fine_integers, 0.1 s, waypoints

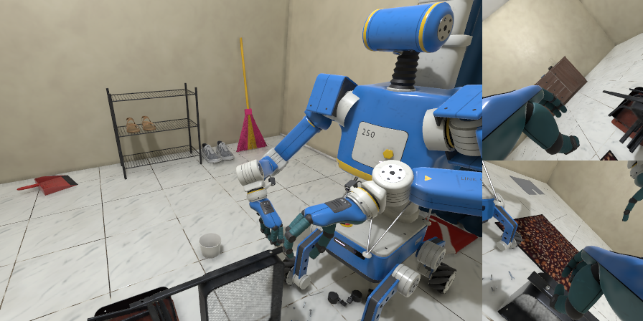R 486 -89 414, 0 0 -100, 14 99 0, 8, tips 18 30 106, 18 64 108, 6 44 74. L 601 128 594, 40 -13 -91, -86 28 -42, 50, tips 15 -15 124, 22 -79 125, 4 -80 125. Base. Camera 956 411 983, -54 -74 -40, -81 59 0
48550,-8855,41442,-2241,-31331,19,814,1759,3045,10623,1792,6360,10757,618,4356,7418,60147,12834,59432,-16715,23057,-5099,4981,1518,-1453,12403,2154,-7894,12521,423,-7974,12493,0,0,0

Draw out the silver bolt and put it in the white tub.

48593,-8847,39005,-2263,-31333,2,814,1770,3063,10596,1774,6367,10722,614,4400,7463,60167,12770,59374,-16694,23145,-4938,4986,1573,-1514,12403,2061,-7909,12576,366,-7940,12497,-10,-45,0
